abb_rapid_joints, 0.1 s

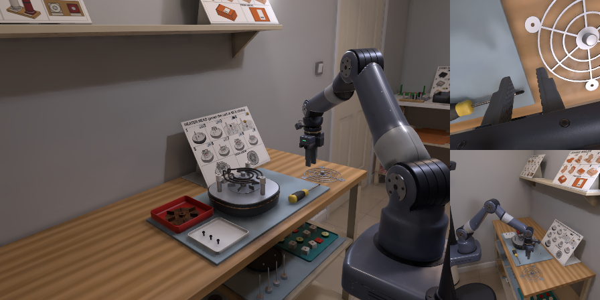R joints 35 50 66 1 64 -33, 516 -312 93, 1 0 -100, -2 -100 0, 30. Torso joints 539. Base. Camera -108 803 571, 67 -67 -31, -72 -69 -5
MoveAbsJ [34.6,50.2,65.6,0.5,63.7,-33.5], vmax, fine, tool0;
g_MoveTo 29.7;
Set_torso [539.0];
Set_base [0.0,0.0,0.0];

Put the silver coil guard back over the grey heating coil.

MoveAbsJ [38.6,55.4,58.2,0.3,65.7,-37.4], vmax, fine, tool0;
Set_base [0.0,0.1,0.0];
